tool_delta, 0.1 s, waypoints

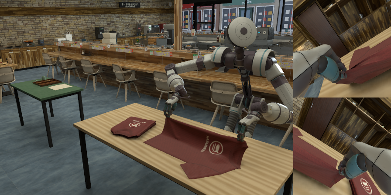R 150 755 1876, -27 93 -27, -66 -38 -65, 0, tips 20 49 153, 29 61 155, 5 60 153. L 581 755 1440, -28 93 -26, 66 38 64, 0, tips 22 -44 154, 31 -64 155, 7 -63 154. Base. Camera 909, -1 30 95, 100 4 0

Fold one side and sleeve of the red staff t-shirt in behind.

R499486502502499500501t506536482i499476487m501491495 L500513502498499500500t504459482i497528487m499511494 B500500500
